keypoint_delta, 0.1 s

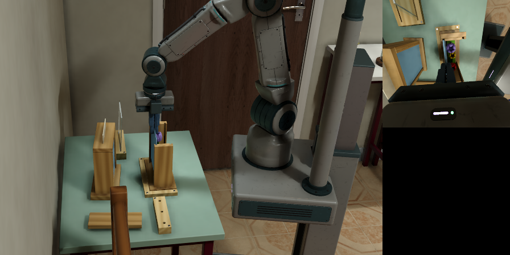R -76 808 1371, 0 100 0, 98 0 18, 2. Camera 993, 2 50 86, 100 -5 0

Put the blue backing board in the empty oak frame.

R500516501504500501495500499
